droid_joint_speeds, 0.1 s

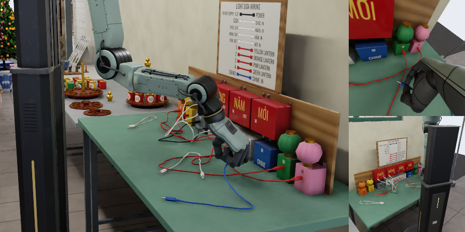R joints 34 4 84 15 -66 -5, 507 -191 55, -10 31 -94, 87 -43 -24, 0, tips 23 43 128, 26 65 131, 8 52 82, -13 50 73. Torso joints 834. Base. Camera 313 -1598 546, 1 97 -23, 100 -1 2

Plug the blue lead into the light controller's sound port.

[-0.42, -0.14, 0.23, -0.48, -0.05, 1.25, 1.00, 0.000, 0.000, 0.000, 0.000, 0.000, 0.000, 0.000, 0.005, -0.011, 0.000, 0.000, 0.000, 0.000, 0.000, 0.000, 0.00]
